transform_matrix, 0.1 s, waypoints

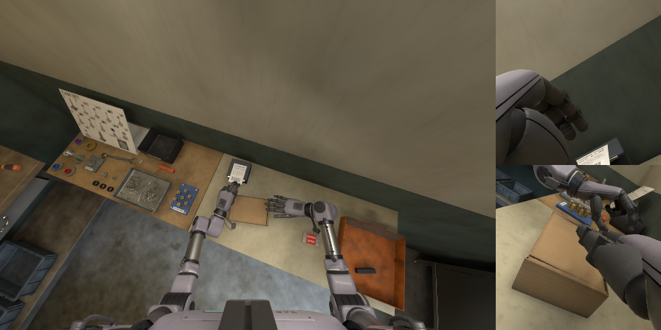R 291 -182 85, -6 25 -97, 30 93 22, 29, tips 55 104 74, 30 143 97, 5 154 102, -20 145 97, -44 122 86. L 415 58 113, 71 -37 -60, -59 15 -79, 36, tips 15 -21 124, 23 -72 125, 5 -72 125, -11 -40 66, -27 -38 60. Base. Head 0 69. Camera 216 0 965, 36 0 -93, 0 -100 0
right matrix: -0.953 0.298 -0.061 0.291 0.274 0.928 0.251 -0.182 0.131 0.223 -0.966 0.085; gripper: 0.029; thumb: 0.055 0.104 0.074; index: 0.030 0.143 0.097; middle: 0.005 0.154 0.102; ring: -0.020 0.145 0.097; little: -0.044 0.122 0.086
left matrix: -0.382 -0.589 0.712 0.415 -0.917 0.149 -0.369 0.058 0.111 -0.795 -0.597 0.113; gripper: 0.036; thumb: 0.015 -0.021 0.124; index: 0.023 -0.072 0.125; middle: 0.005 -0.072 0.125; ring: -0.011 -0.040 0.066; little: -0.027 -0.038 0.060
base: 0.000 0.000 0.000
head: 0.001 1.200

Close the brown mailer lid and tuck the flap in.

right matrix: -0.978 0.204 -0.031 0.281 0.192 0.956 0.222 -0.190 0.075 0.211 -0.975 0.080; middle: 0.005 0.153 0.103; ring: -0.020 0.144 0.097; little: -0.044 0.121 0.086
left matrix: -0.283 -0.612 0.739 0.414 -0.959 0.162 -0.234 0.077 0.023 -0.774 -0.632 0.095; index: 0.023 -0.073 0.126; ring: -0.011 -0.041 0.066; little: -0.027 -0.038 0.059
head: -0.002 1.200
